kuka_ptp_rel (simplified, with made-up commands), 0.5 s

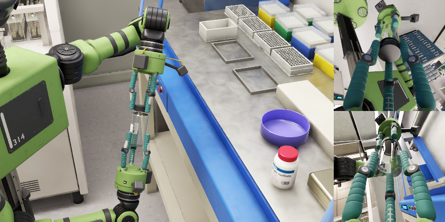R joints 18 -7 -52 69 -12 75 -128, 336 167 57, -9 49 87, 98 19 -1, 42. L joints 77 80 -43 130 -56 89 125, 328 209 128, 9 -50 -86, 91 -32 27, 38. Torso joints 879. Camera 848 -537 742, -42 71 -57, 86 50 -1

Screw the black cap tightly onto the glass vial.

R: GRIP(3.1)
L: PTP_REL {A1 -2.08, A2 -0.91, A3 2.47, A4 -0.15, A5 -0.19, A6 0.85, A7 -26.76}
L: GRIP(0.8)
